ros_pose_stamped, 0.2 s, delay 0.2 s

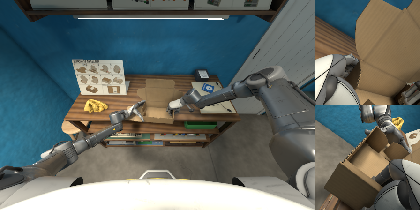R 583 -117 841, 2 0 -100, 7 100 0, 5, tips 17 38 134, 25 59 135, 6 59 134, -11 59 130. L 594 81 867, -12 -96 -27, -99 13 0, 104, tips 6 37 118, 25 -135 119, 7 -130 124, -11 -128 121. Base. Head 0 52. Camera 131 1 1543, 61 0 -79, 0 -100 0
right_pose: {position: {x: 0.5829, y: -0.1169, z: 0.8406}, orientation: {x: 0.035, y: 0.999, z: -0.001, w: 0.008}}
right_gripper: {position: 0.0046}
right_thumb: {thumb_x: 0.0165, thumb_y: 0.0383, thumb_z: 0.1342}
right_index: {index_x: 0.0248, index_y: 0.0588, index_z: 0.1351}
right_middle: {middle_x: 0.0062, middle_y: 0.0594, middle_z: 0.1343}
right_ring: {ring_x: -0.0107, ring_y: 0.0591, ring_z: 0.1302}
left_pose: {position: {x: 0.5936, y: 0.0815, z: 0.8665}, orientation: {x: 0.526, y: -0.598, z: 0.399, w: 0.455}}
left_gripper: {position: 0.1037}
left_thumb: {thumb_x: 0.0058, thumb_y: 0.0367, thumb_z: 0.1184}
left_index: {index_x: 0.0247, index_y: -0.1354, index_z: 0.1189}
left_middle: {middle_x: 0.0068, middle_y: -0.1302, middle_z: 0.1238}
left_ring: {ring_x: -0.0109, ring_y: -0.1282, ring_z: 0.1213}
base: {forward: 0.0000, left: 0.0000, turn_left: 0.000}
head: {pan: 0.001, tilt: 0.912}

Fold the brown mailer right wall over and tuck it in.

right_pose: {position: {x: 0.5899, y: -0.1160, z: 0.8482}, orientation: {x: 0.028, y: 0.992, z: 0.015, w: 0.125}}
right_gripper: {position: 0.0000}
right_thumb: {thumb_x: 0.0124, thumb_y: 0.0515, thumb_z: 0.1304}
right_index: {index_x: 0.0241, index_y: 0.0582, index_z: 0.1348}
right_middle: {middle_x: 0.0063, middle_y: 0.0594, middle_z: 0.1345}
right_ring: {ring_x: -0.0107, ring_y: 0.0599, ring_z: 0.1298}
left_pose: {position: {x: 0.5939, y: 0.0753, z: 0.8666}, orientation: {x: 0.530, y: -0.593, z: 0.404, w: 0.452}}
left_thumb: {thumb_x: 0.0058, thumb_y: 0.0232, thumb_z: 0.1266}
left_index: {index_x: 0.0246, index_y: -0.1329, index_z: 0.1202}
left_middle: {middle_x: 0.0068, middle_y: -0.1289, middle_z: 0.1243}
left_ring: {ring_x: -0.0110, ring_y: -0.1281, ring_z: 0.1217}
base: {forward: -0.0001, left: 0.0000, turn_left: 0.000}
